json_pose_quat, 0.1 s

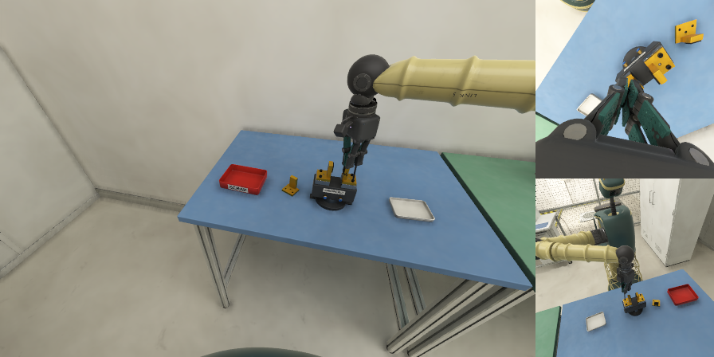R 683 -186 196, 5 -10 -99, 92 39 0, 4. Base. Camera 136 8 549, 78 8 -63, 10 -99 0
{"arm": {"position": [0.683, -0.186, 0.196], "rotation": [0.048, 0.551, 0.832, -0.031], "gripper": 0.004}, "base": [0.000, 0.000, 0.000]}

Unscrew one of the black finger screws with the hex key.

{"arm": {"position": [0.683, -0.188, 0.197], "rotation": [0.037, 0.552, 0.833, -0.024], "gripper": 0.000}}
